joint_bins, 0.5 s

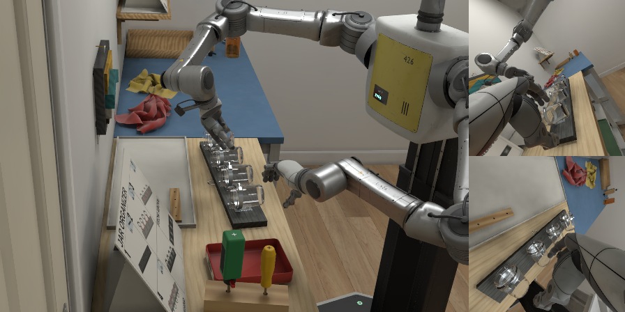R joints 79 57 -91 86 -73 96 -51, 518 -223 197, -41 48 -77, -23 -88 -42, 56, tips 11 2 134, 16 101 136, 7 47 80, -11 44 71. L joints 39 50 -66 129 66 -27 -13, 445 -16 149, 3 -47 -88, -5 88 -47, 69, tips 12 -8 134, 25 -93 135, 7 -94 135, -12 -94 132. Torso joints 816. Camera 1207 1177 968, -41 -79 -46, -90 43 6

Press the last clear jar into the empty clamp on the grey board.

128 128 128 128 128 128 128 138 128 128 128 128 128 128 128 128 128 128 128 128 127 128 128 129 126 127 129 171 128 128 128 128 128 128 128 128 128 128 128 128 128
